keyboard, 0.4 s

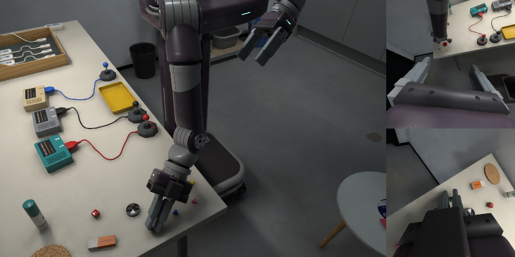R -90 621 358, -38 64 -67, -85 -52 -1, 12. L 153 350 678, -59 68 -45, -29 34 89, 94. Camera 644, 0 66 75, 100 -1 0

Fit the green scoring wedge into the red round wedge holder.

R> d3
